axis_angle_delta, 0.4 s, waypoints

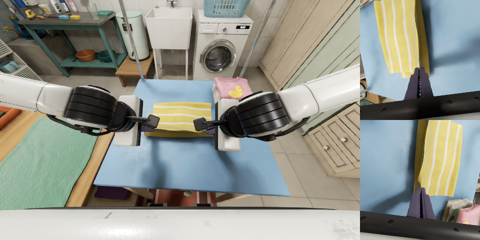R 390 -110 848, 45 8 -89, 89 -6 45, 3. L 401 116 849, 44 -12 -89, -90 1 -45, 3. Base. Head 0 52. Camera 145 0 1228, 61 0 -79, 0 -100 0

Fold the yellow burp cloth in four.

right position: -1.7 0.0 -2.2; rotation: 0.14 0.99 0.02 2.7; gripper: 0.0
left position: -1.7 0.1 -2.2; rotation: 0.18 0.97 -0.16 2.4; gripper: 0.0
base: 0.0 0.0 0.0
